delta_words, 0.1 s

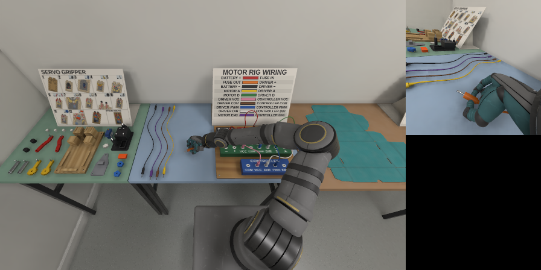R -64 677 434, -45 86 -25, -48 0 88, 2, tips 15 28 90, 16 48 92, 6 37 54. Base. Head 0 52. Camera 701, 0 79 62, 100 0 0

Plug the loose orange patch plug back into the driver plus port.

R up 39 cw 1 tipright 2 close 2t501508496i501492495m500500500
